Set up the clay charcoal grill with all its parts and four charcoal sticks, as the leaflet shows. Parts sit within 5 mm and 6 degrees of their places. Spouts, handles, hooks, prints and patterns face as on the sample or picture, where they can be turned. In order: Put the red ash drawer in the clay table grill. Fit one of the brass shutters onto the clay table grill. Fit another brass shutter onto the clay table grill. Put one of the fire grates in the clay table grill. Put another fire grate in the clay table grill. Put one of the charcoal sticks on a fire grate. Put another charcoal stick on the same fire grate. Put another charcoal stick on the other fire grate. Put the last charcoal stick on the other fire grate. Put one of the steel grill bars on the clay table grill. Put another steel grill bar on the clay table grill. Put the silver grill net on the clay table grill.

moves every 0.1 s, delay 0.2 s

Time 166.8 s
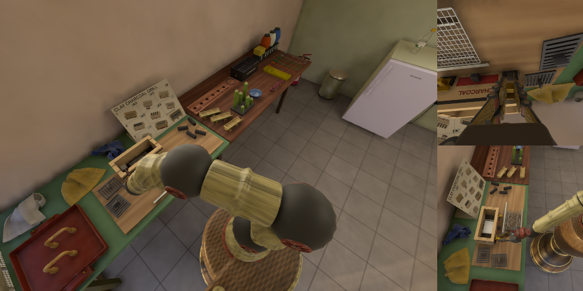C555 R384711346452577543432498427016e482580291

Re495504502
R501498500
hold
hold
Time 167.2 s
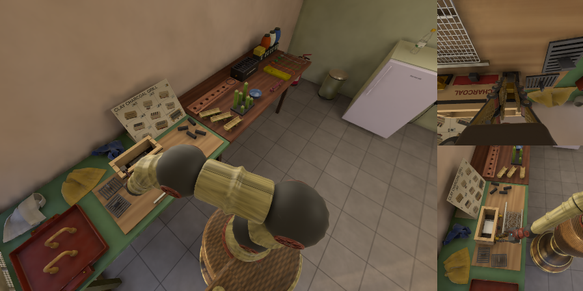C555 R383714348452576543434501425016e480582292

hold
R500499500
R499500501501499501500
R499501501e496505502
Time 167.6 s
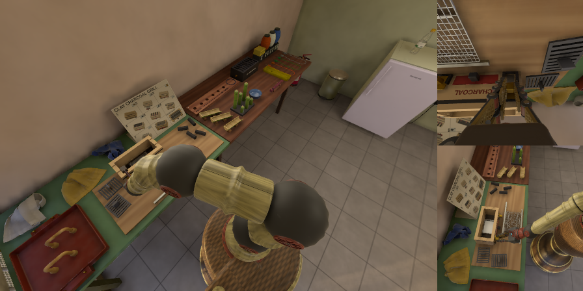C555 R383714348452576543434500425016e479582292

R500502500e494504503
R500502500e493503503
R502505500e493505503
R502504500e494504503
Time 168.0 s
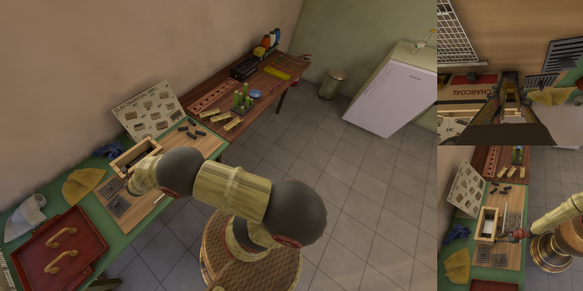C555 R382716348451575544434501425016e479584292

R502503500
R502503500
R502504500
R502504500
